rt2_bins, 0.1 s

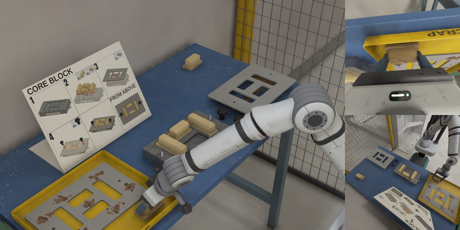R 610 325 37, 50 -3 -86, 5 100 0, 75. Base. Camera -79 1100 1124, 49 -64 -59, -79 -61 -1

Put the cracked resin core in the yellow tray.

0 128 128 128 128 128 128 103 128 128 128
